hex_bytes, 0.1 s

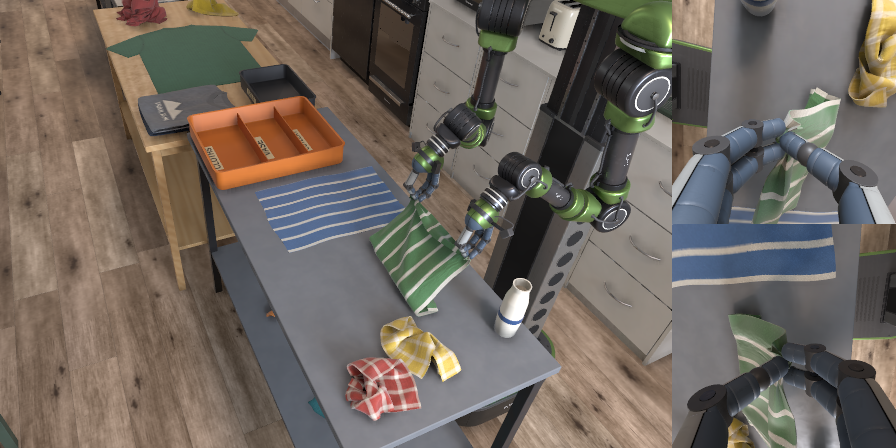R 274 919 1195, -12 99 -6, 89 14 43, 0, tips 0 -5 141, 12 7 145, -12 6 144. L 374 919 975, -13 99 -6, -82 -14 -55, 0, tips 0 5 142, 12 -7 145, -12 -6 145. Base. Camera 1083, 4 65 76, 100 -5 0

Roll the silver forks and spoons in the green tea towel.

804848847800800800FFF8008008008008008008008008008017BD848800800800FFF800800800800800800800800800800800800
